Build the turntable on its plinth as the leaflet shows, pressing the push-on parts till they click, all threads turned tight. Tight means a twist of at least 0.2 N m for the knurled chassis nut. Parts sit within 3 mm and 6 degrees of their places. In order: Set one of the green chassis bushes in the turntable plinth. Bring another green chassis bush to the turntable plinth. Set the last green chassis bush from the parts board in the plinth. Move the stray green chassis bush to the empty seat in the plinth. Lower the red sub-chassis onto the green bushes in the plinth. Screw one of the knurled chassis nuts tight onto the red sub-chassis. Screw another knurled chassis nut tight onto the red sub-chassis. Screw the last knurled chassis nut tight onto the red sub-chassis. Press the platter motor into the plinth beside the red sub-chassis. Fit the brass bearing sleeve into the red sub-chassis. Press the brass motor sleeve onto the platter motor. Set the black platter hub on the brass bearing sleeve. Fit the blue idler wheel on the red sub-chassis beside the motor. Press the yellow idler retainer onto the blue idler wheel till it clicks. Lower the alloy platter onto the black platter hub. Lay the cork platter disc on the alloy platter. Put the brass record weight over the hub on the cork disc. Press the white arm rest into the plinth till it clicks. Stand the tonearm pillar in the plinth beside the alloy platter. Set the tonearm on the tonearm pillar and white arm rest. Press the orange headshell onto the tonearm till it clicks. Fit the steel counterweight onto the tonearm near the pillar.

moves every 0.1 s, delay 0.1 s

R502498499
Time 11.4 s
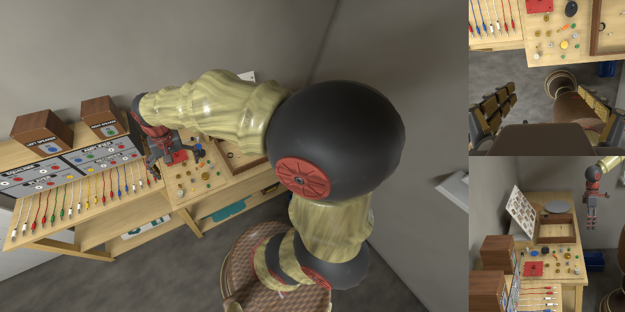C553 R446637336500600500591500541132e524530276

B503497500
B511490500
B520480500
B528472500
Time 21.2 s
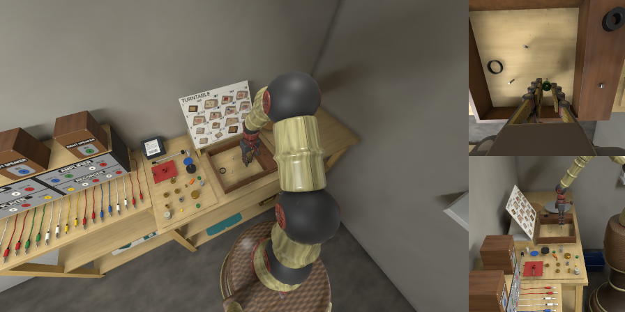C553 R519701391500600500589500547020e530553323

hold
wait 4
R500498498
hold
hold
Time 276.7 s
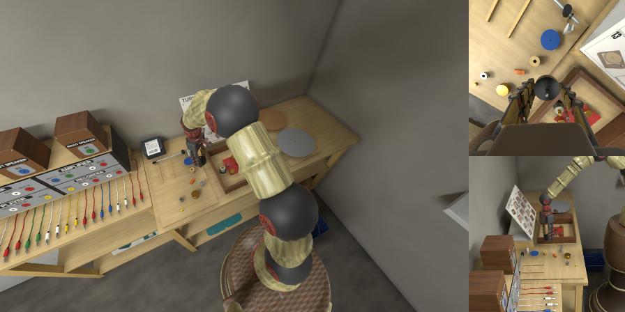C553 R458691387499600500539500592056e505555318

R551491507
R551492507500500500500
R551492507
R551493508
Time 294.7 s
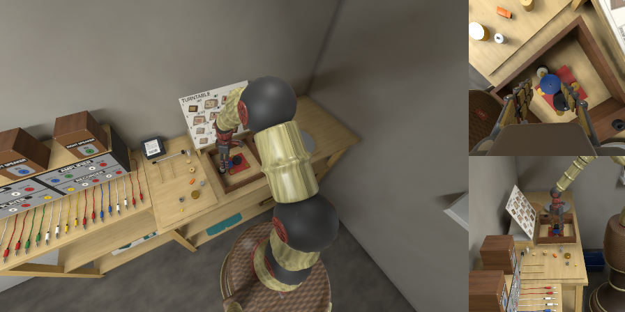C553 R485693382500600500515500599062e516550314

R464501460500498500500
R463505460
R464507460499498500500
R465507460
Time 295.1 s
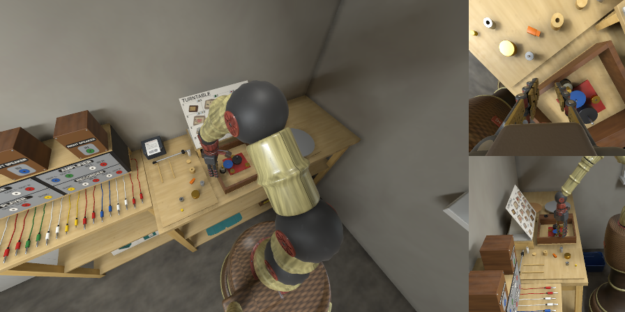C553 R470695365501600501513499599029e509549307

R465507460499499501500
R464507460
R464507460500498501500
R464507460
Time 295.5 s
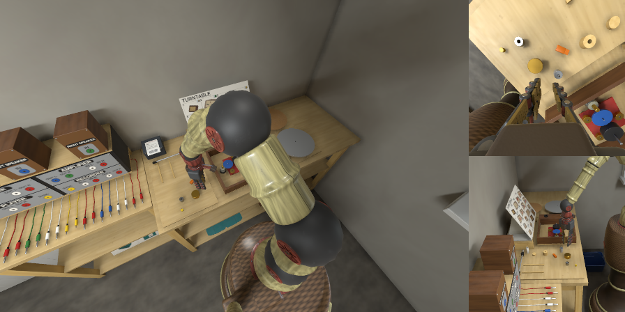C553 R454699348501600501511499599028e501550300

R464508460499499501500
R465509461499499501500
R467512464499498501500
R471514467
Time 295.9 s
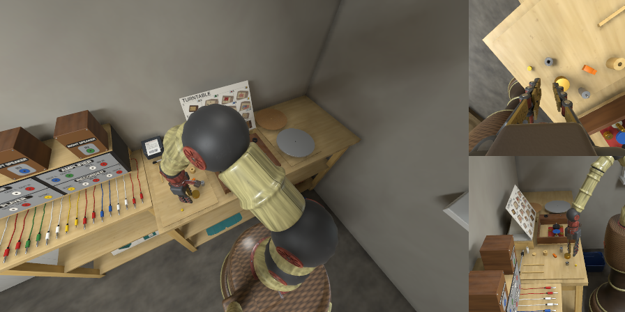C553 R439704331501600501509499600028e492552295

R480514477
R490513488
R497509496
R500505499
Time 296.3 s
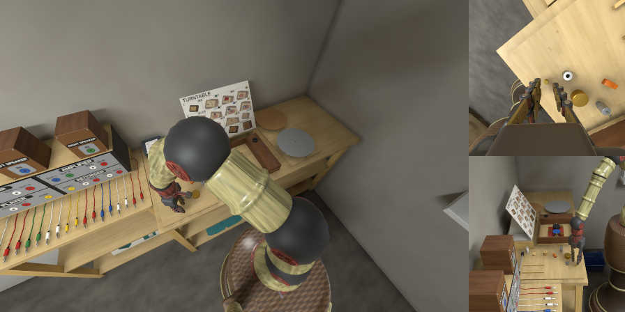C553 R433710325501600500509500600028e487556294

R501502500
R501501499
hold
hold
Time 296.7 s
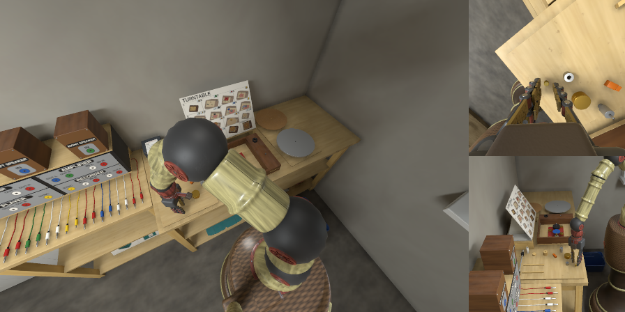C553 R433711325501600500509500600028e486557294

hold
R501504499500499501500
R501510499
R501510499
R500505499
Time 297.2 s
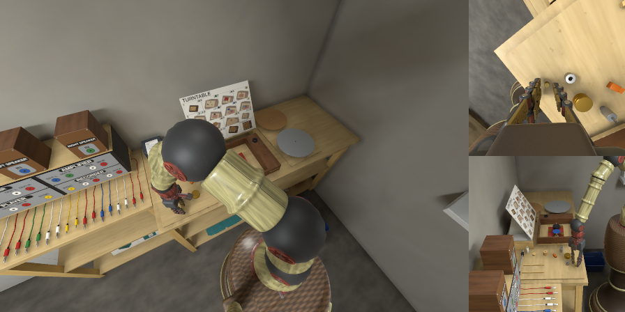C553 R432714325500600500508500600028e484559296

R501502499
hold
R502499499
R501499499
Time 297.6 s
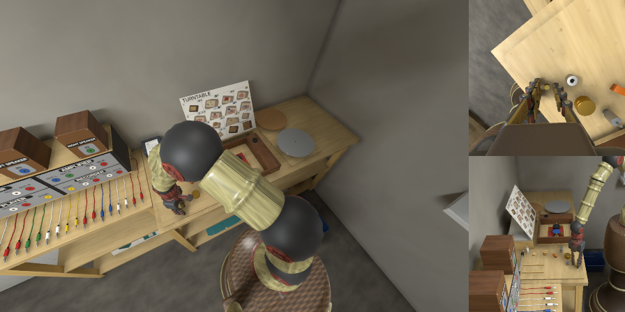C553 R432715324500600500508500600028e484559296

hold
hold
R501498500500500500472
hold
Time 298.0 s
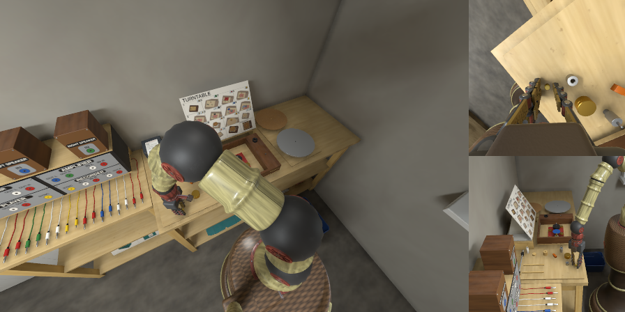C553 R432716324500600500508500600028e483559296

hold
hold
hold
hold
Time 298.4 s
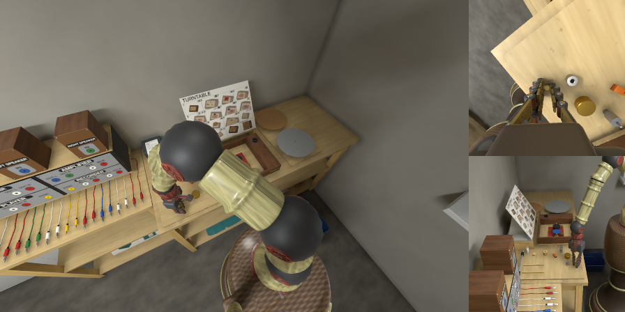C553 R432716324500600500508500600011e483559296

hold
hold
hold
hold
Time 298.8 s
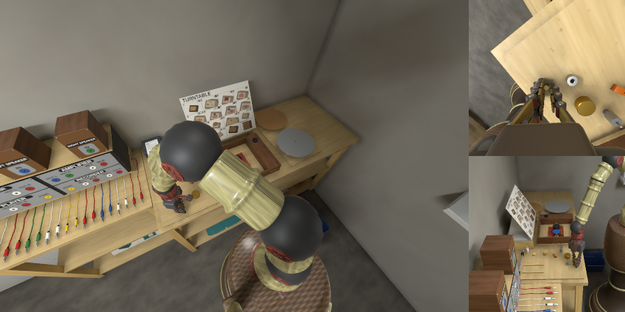C553 R432716324500600500508500600010e483559296

hold
hold
R504489502
R508480507500501501500
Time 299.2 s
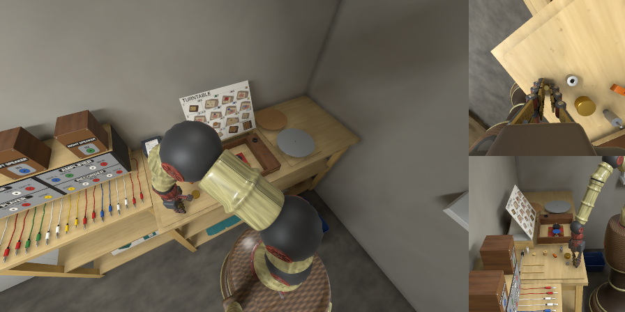C553 R433714325500600500508500600010e485558295

R518475517500508501500
R528476527500515500500
R533480534500519499500
R534483536500520499500
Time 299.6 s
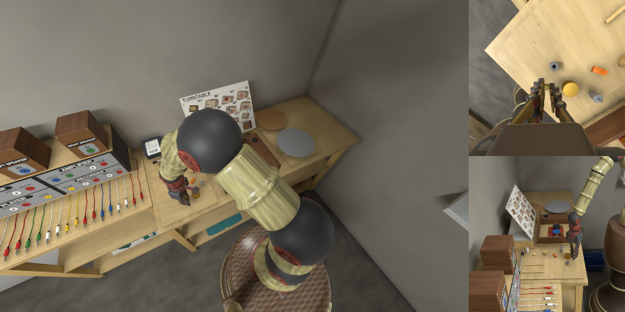C553 R442705336499600500526501596010e494553298

R534486536500520499500
R535487536501520499500
R535487536501520499500
R535486536501519499500
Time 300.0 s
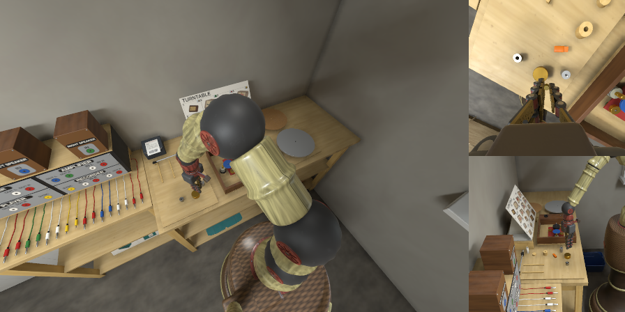C553 R457699351499600500554501584010e504550303

R535487537500519499500
R535487536500519499500
R535487537501519499500
R535487537501519499500
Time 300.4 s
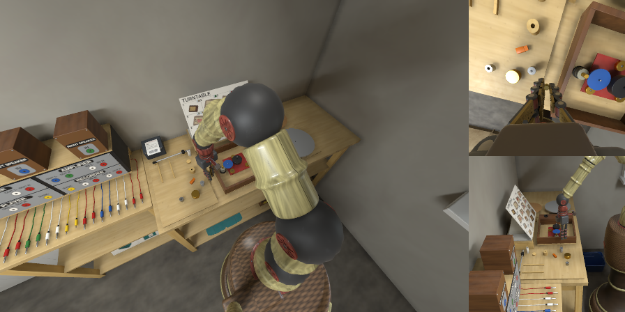C553 R471694367499600500575501566010e511548307

R536488537500521499500
R535489536500522499500
R532493533501519499500
R527498528501514499500
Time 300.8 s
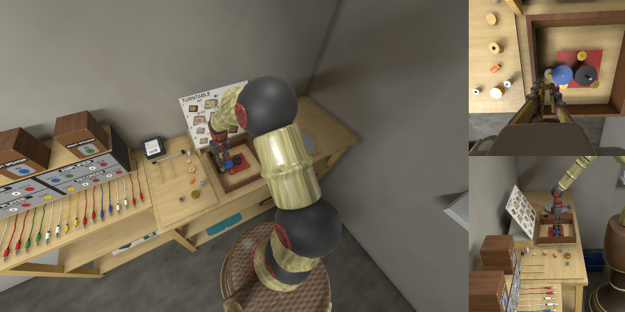C553 R485690383499600499592501540010e517549313

R518504518501508499500
R509509508
R503508501
R500504499
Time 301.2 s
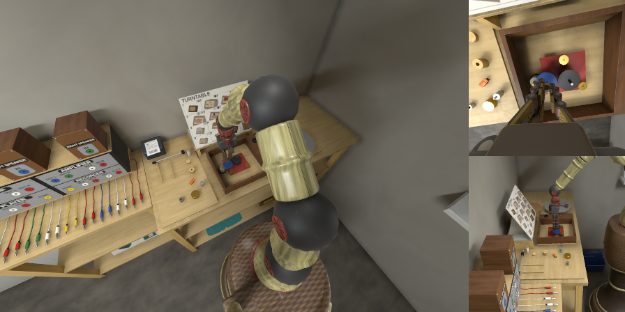C553 R490693388500600500594500533010e518552317

R500502499
hold
hold
hold
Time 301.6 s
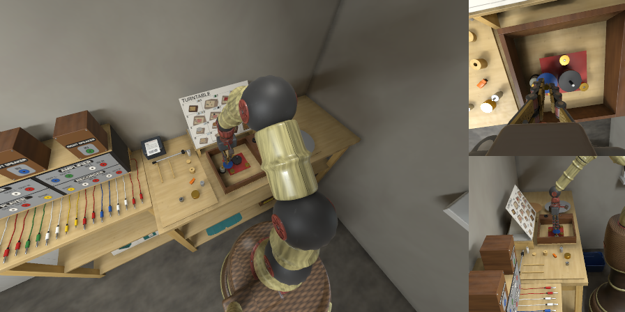C553 R490694388500600500594500534010e518552318

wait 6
R502503499
R502507498
R502508498
R501505499
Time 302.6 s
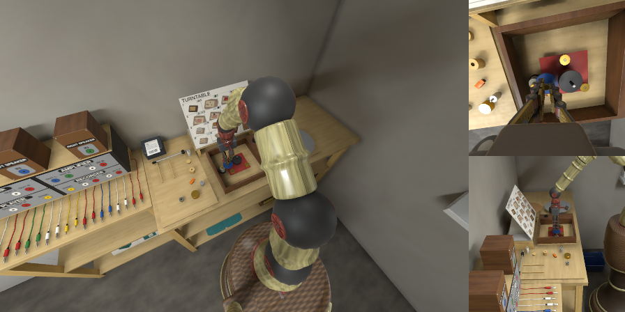C553 R490697388500600500594500534010e517553319

R501504499
R501503499
hold
hold
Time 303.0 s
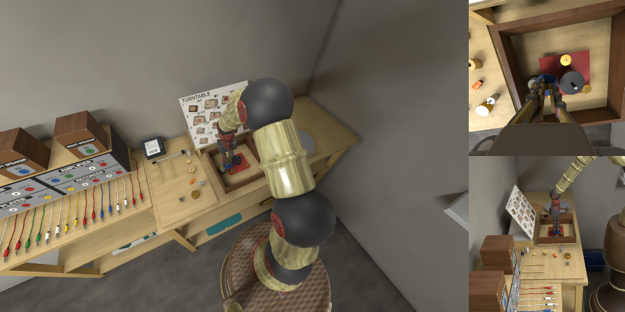C553 R490699388500600500594500534010e517554320

hold
R501500500
R501502500
R501504499
R501507499
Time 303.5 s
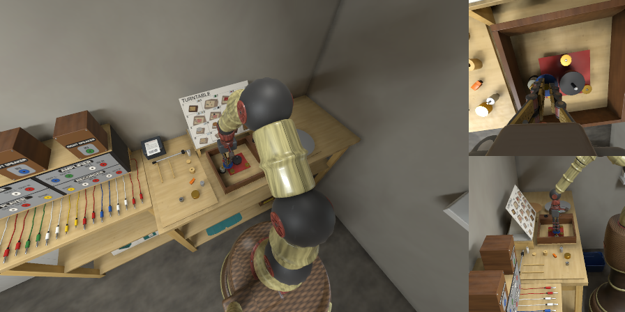C553 R490699388500600500594500534010e517554321

R501511499
R501514499
hold
hold
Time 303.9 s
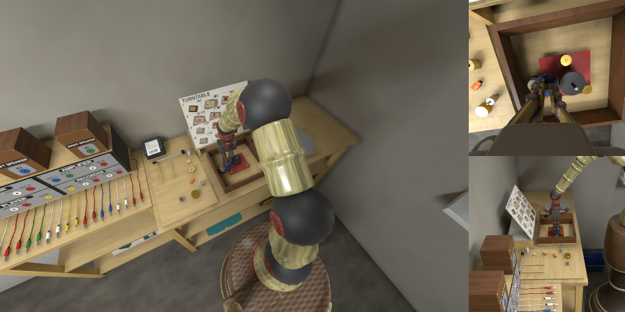C553 R490700390500600501594500534010e516555323

hold
hold
hold
R501507499
R501502499
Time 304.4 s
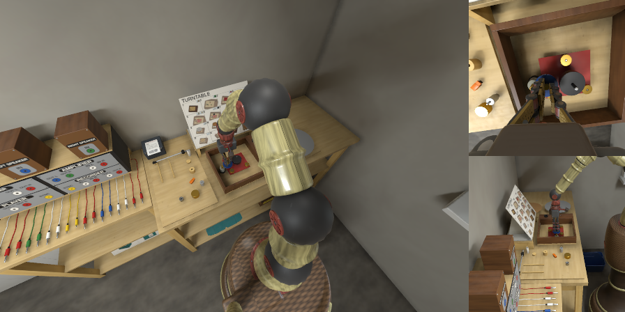C553 R490700390500600500594500534010e516555323

R501499499
R501497499
hold
hold
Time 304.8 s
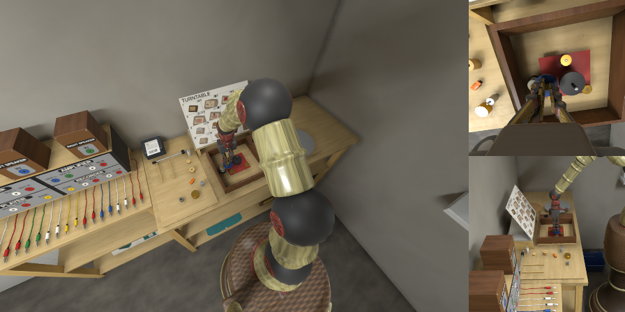C553 R490700388500600500594500534010e517554321

hold
hold
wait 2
R501499500
hold
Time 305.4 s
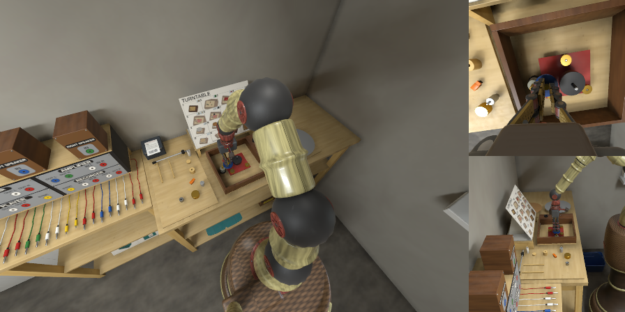C553 R490700388500600500594500534010e517554320

hold
R501499499500500501510
hold
R501499499500500500500
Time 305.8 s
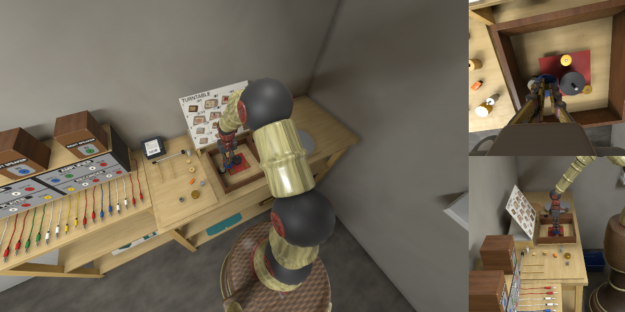C553 R490700388499600500594501533010e517554321

hold
hold
hold
hold
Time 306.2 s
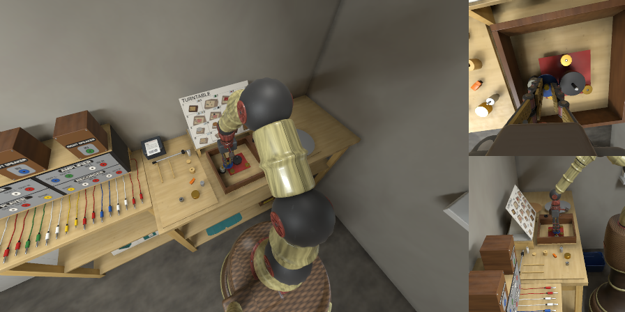C553 R490700388500600500594500534020e517554321

hold
R501493500
R501484500
R504474499
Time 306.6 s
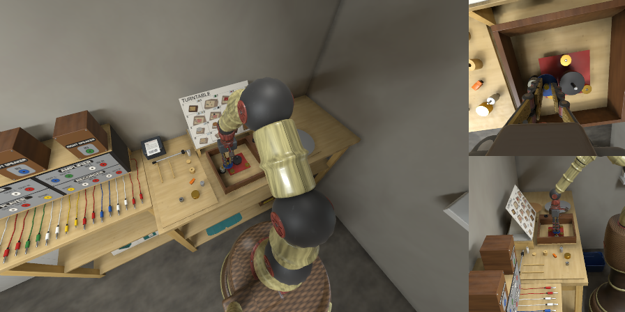C553 R490697388500600500594500534020e518553319

R510466499500502500500
R520464500501506501500
R530470502502510502500
R539480501503516503500
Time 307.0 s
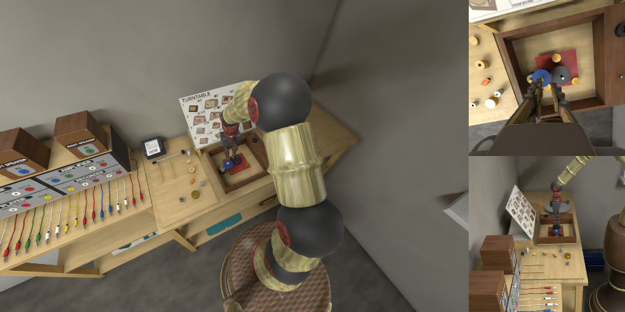C553 R498683388498600502597501526020e524546311

R544489502504522505500
R546495501505527506500
R547498502505530507500
R546500501504531508500
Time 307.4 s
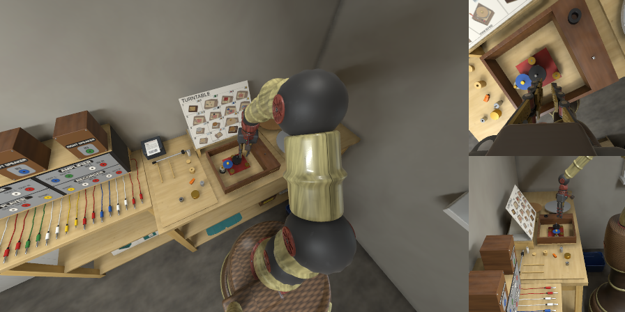C553 R517681390491599511599511487020e534542305

R546501501504531509500
R546501501503531509500
R547500501503530510500
R546501500503528511500e520501500
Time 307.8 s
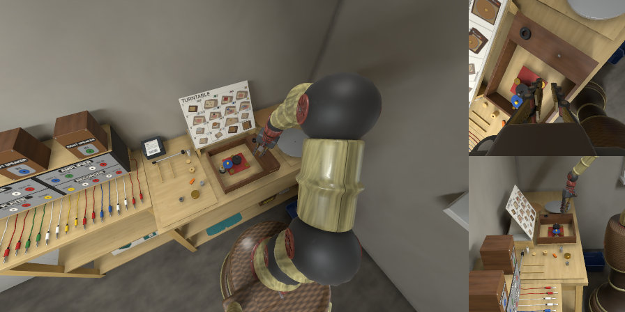C553 R537682391483596522580526446020e542542302

R546501501503525511500e521502501
R546501502505520511500e522505502
R545502501507513511500
R546500501510507510500
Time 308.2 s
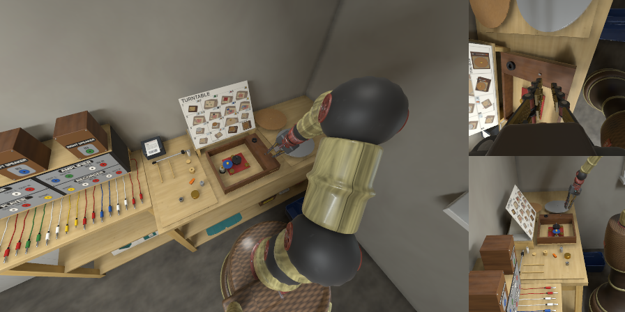C553 R557683392474590534554543428020e552544301

R545499501512503509500
R545500501513501508500
R545502502513500508500
R544504502513500508500
